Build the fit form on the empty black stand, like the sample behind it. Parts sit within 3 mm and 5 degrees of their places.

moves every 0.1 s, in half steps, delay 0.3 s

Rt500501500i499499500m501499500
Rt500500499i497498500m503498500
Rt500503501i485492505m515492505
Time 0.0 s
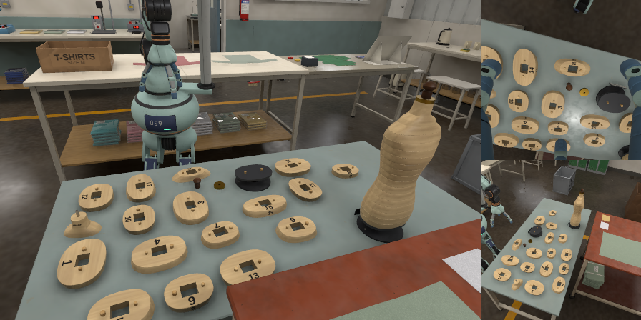C530 R432577504499600500600501504142t500418647i571541647m429541647e408470575

Rt500504501i485492504m515492504
Rt500505501i485492504m515492504
Ri485491502m515491502
Rt500504500i485491501m515491501
Rt500505501i485491501m515491501
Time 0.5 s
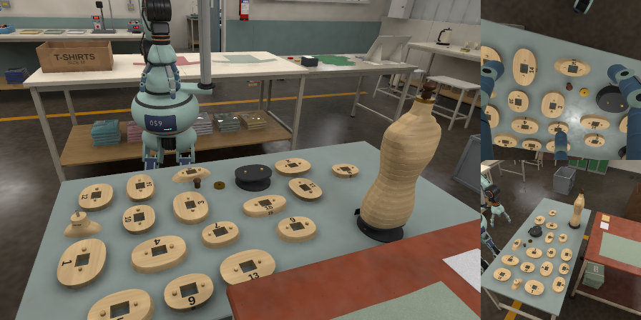C530 R432577504499600500600501504125t500422647i557533651m443533651e408470575

Rt500506501i485491500m515491500
Rt500506500i486492498m514492498
Rt500506500i486492498m514492498
Rt500507499i488493497m512493497
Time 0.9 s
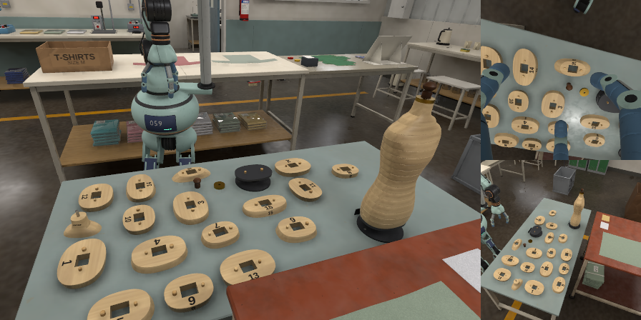C530 R432577504499600500600501504098t500427648i542524652m458524652e408470575

Rt500509499i490494497m510494497
Rt500509499i494496497m506496497
Rt500508499i496498497m504498497 B505500505
B517501517
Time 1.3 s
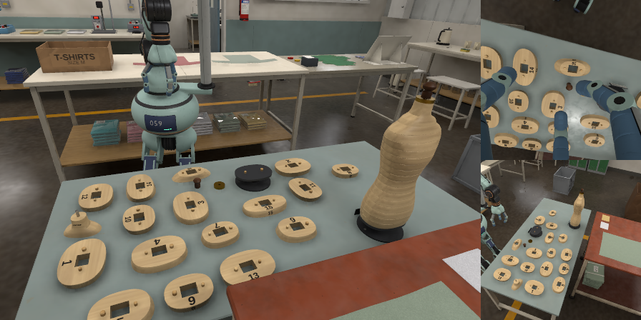C530 R432577504499600500600501504063t500436648i524514650m476514650e408470575

B532503533
B545505547
B553506554
B555506556
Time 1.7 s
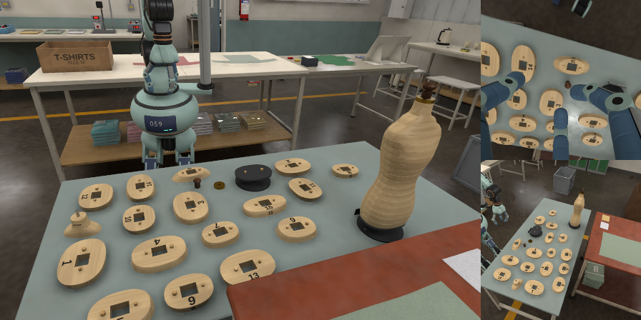C530 R435577502499600500600501508048t500446647i518511646m482511646e408470572

B551505553
B543504545
B530503532
B514502515
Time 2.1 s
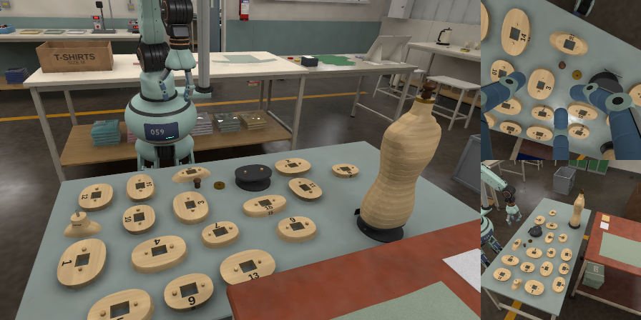C530 R453578484499600500597501524048t500446647i518511646m482511646e415470551

hold
hold
hold
hold
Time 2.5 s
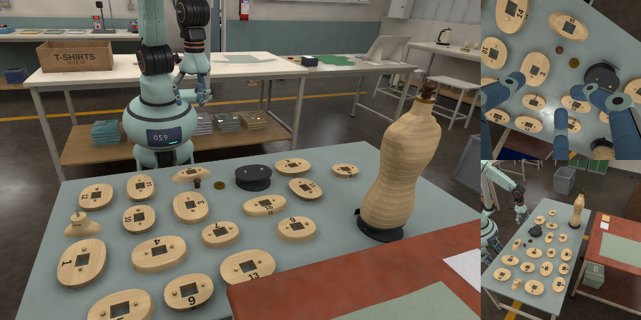C530 R463578476499600500595501532048t500446647i518511646m482511646e420470538

hold
hold
hold
R508510502500504500500
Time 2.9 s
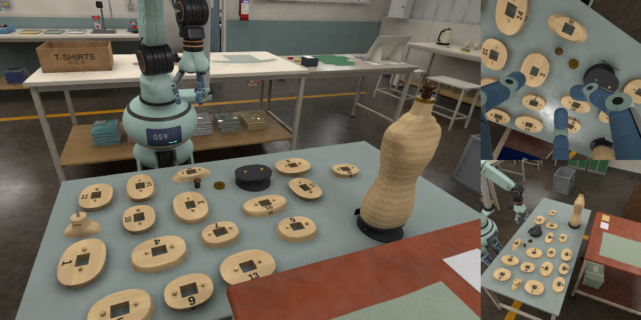C530 R462577478499600500595501531048t500446647i518511646m482511646e420470539

R520522502500510500500
R535540504499520502500
R550560506501534503500
R562572509501550503500
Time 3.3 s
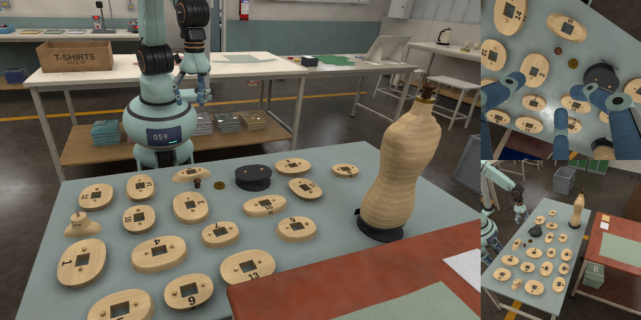C530 R463578478499600500595501530048t500446647i518511646m482511646e421470539

R571580510500564504500
R570580511500570504500
R566580511501572503500
R565578508501574503500
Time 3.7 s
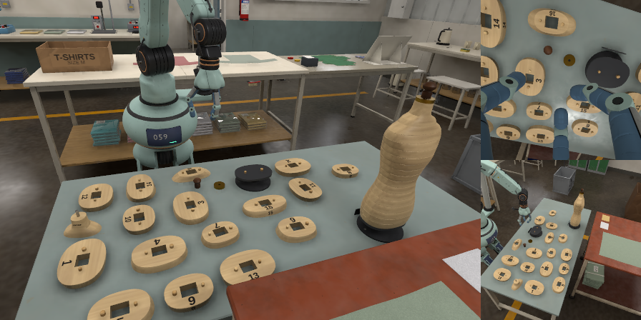C530 R473590479497600500600503506048t500446647i518511646m482511646e429474530

R563574507502574504500
R566576511503574502500
R567580509503572502500
R565576508503564502500
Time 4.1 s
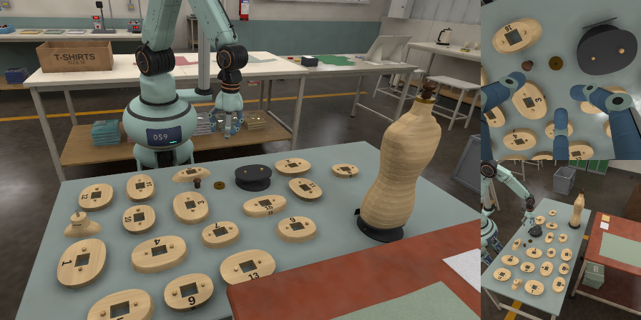C530 R488607481494600503589507454048t500446647i518511646m482511646e445482518

R560570508503554499500
R549558508501540498500
R538546506501526498500
R526530504501516498500
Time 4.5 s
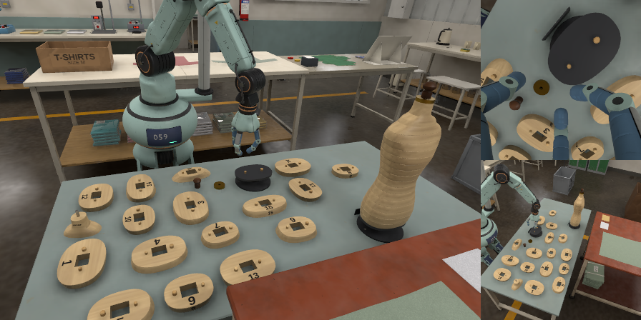C530 R504626484494599509549511414048t500446647i518511646m482511646e460495510

R516518500500508500500
R507508500
hold
R500500500
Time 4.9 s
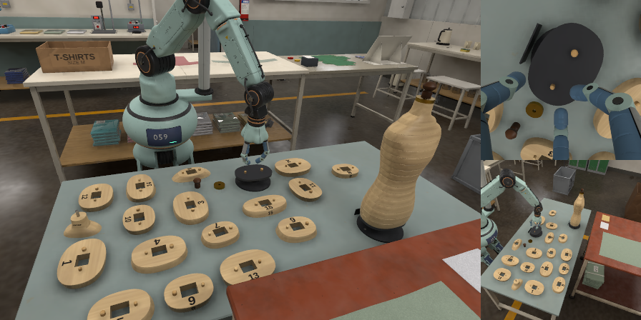C530 R511635485496599511533511406048t500446647i518511646m482511646e468504507

hold
R498500499
R491500492
R479500481500496500500
R462502461501490498500
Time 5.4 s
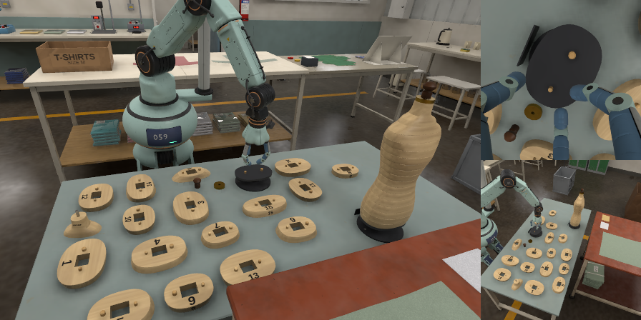C530 R512636485496599510533511406048t500446647i518511646m482511646e469505507

R445504444500484500500
R430506433500478500500
R423506426500474500500
R422506424500470500500
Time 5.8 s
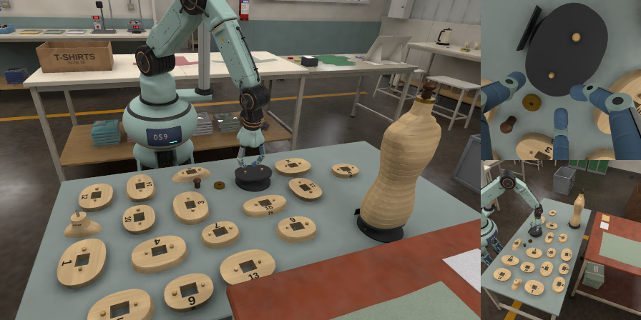C530 R506636479496599511537511408048t500446647i518511646m482511646e467505505

R421506421499464502500
R420506420497462501500
R422506424498460499500
R421508425500458500500
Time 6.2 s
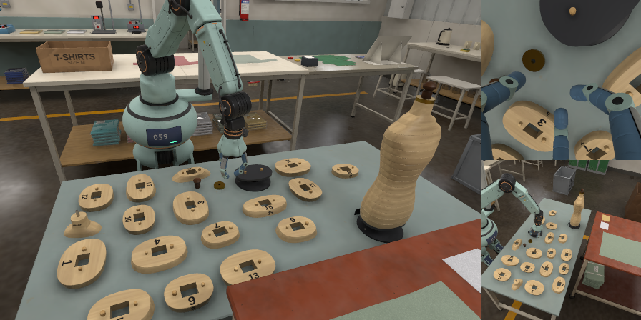C530 R489638463494599510556512418048t500446647i518511646m482511646e459506497

R420508423499458502500
R420506423499456502500
R422506424499456502500
R420506423497456501500
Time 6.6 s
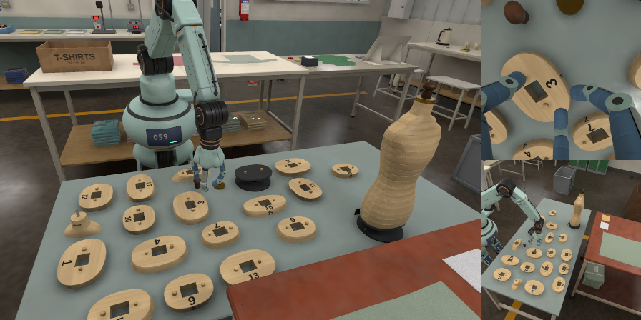C530 R471639446492599508578511439048t500446647i518511646m482511646e450508489

R420506423497456501500
R420506423499456502500
R423506422499458502500
R422508424500460500500
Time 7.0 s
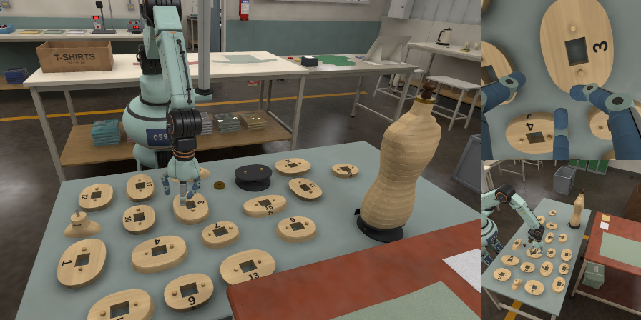C530 R454640429490599505594511467048t500446647i518511646m482511646e442512482

R422508424498462499500
R420508423497464501500
R422508424499466502500
R424512427499472502500
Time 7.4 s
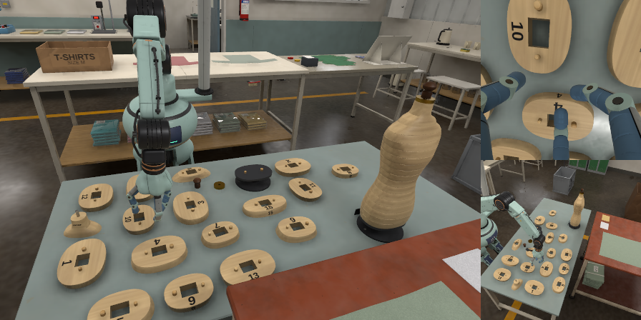C530 R439642414489599502599511494048t500446647i518511646m482511646e433519475

R434512435497478501500
R445512447497482501500
R459512459499488502500
R473514475500494500500
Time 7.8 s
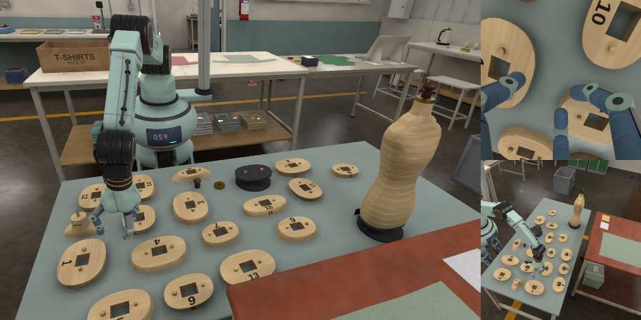C530 R420644396489599499597511521048t500446647i518511646m482511646e423530468

R486512485498496499500
hold
R498502499
hold
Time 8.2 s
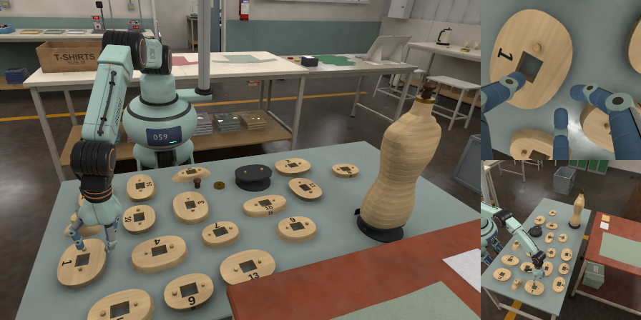C530 R412647388489599499595511528048t500446647i518511646m482511646e418540465

hold
R502518501
R502534504
R502542504
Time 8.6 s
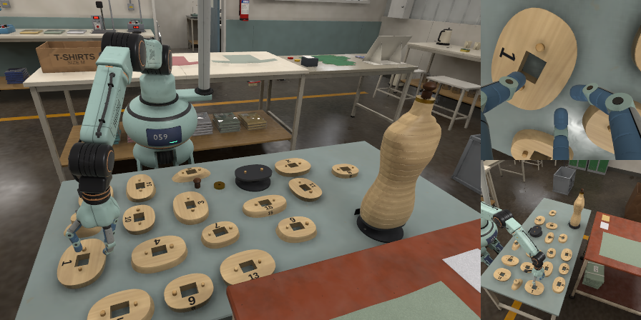C530 R411647388489599498595511529048t500446647i518511646m482511646e418541464

R502540501
R500534500
R500522500
R499510502
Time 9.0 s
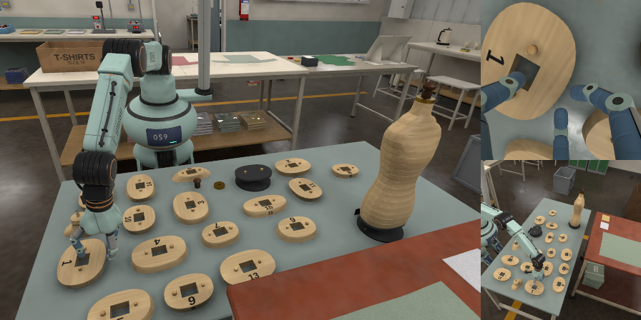C530 R411654388489599498595511529048t500446647i518511646m482511646e418545464

hold
hold
hold
Rt500505500i496498500m504498500
